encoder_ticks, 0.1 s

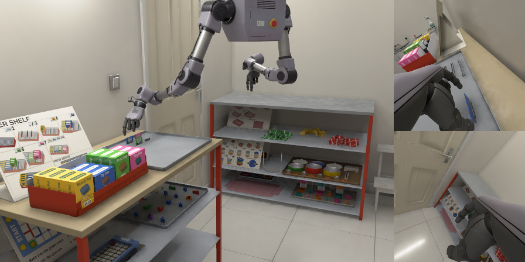R joints -18 0 123 -19 -73 30, 360 -321 219, 0 0 -100, 87 -50 0, 31, tips 15 15 124, 23 77 125, 5 43 74, -11 40 66, -27 38 59. L joints 2 22 66 -13 -83 129, 337 567 70, 13 8 -99, 59 -81 1, 44, tips 15 -6 124, 24 -87 126, 5 -43 75, -11 -40 66, -27 -38 60. Torso joints 737. Base. Camera -1459 1372 558, 80 -55 -25, -57 -82 -1
1841,2044,3452,1836,1217,2391,31,15,15,124,23,77,125,5,43,74,-11,40,66,-27,38,59,2074,2294,2795,1903,1108,3513,44,15,-6,124,24,-87,126,5,-43,75,-11,-40,66,-27,-38,60,737,0,0,2048

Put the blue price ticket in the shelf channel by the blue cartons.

1841,2045,3453,1836,1217,2392,31,15,14,124,23,77,125,5,43,74,-11,40,65,-27,38,59,2071,2289,2781,1898,1132,3519,44,15,-5,124,24,-88,126,5,-43,75,-11,-40,67,-27,-38,60,737,0,0,2048
